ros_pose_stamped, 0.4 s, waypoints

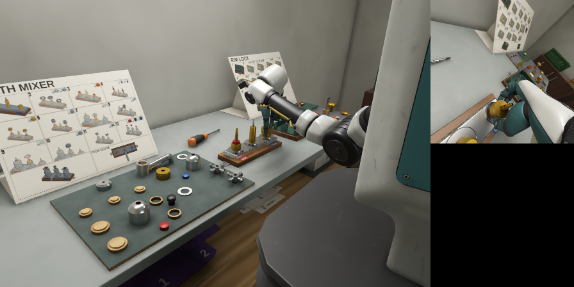R 533 -512 69, 1 1 -100, 39 -92 0, 33, tips 15 23 124, 24 71 125, 6 70 125, -9 40 59, -21 39 53. Base. Camera 6 358 434, 61 -69 -39, -74 -67 2
pose: {position: {x: 0.5330, y: -0.5125, z: 0.0686}, orientation: {x: -0.980, y: -0.199, z: -0.006, w: 0.003}}
gripper: {position: 0.0326}
thumb: {thumb_x: 0.0150, thumb_y: 0.0230, thumb_z: 0.1241}
index: {index_x: 0.0242, index_y: 0.0708, index_z: 0.1248}
middle: {middle_x: 0.0063, middle_y: 0.0705, middle_z: 0.1251}
ring: {ring_x: -0.0095, ring_y: 0.0404, ring_z: 0.0590}
little: {little_x: -0.0210, little_y: 0.0393, little_z: 0.0535}
base: {forward: 0.0000, left: 0.0000, turn_left: 0.000}

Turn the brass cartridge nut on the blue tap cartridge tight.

pose: {position: {x: 0.5333, y: -0.5132, z: 0.0689}, orientation: {x: -0.986, y: 0.167, z: 0.000, w: 0.002}}
gripper: {position: 0.0180}
thumb: {thumb_x: 0.0167, thumb_y: 0.0396, thumb_z: 0.1200}
index: {index_x: 0.0229, index_y: 0.0637, index_z: 0.1232}
middle: {middle_x: 0.0061, middle_y: 0.0629, middle_z: 0.1230}
ring: {ring_x: -0.0100, ring_y: 0.0418, ring_z: 0.0564}
little: {little_x: -0.0210, little_y: 0.0404, little_z: 0.0523}
base: {forward: -0.0002, left: 0.0002, turn_left: 0.000}
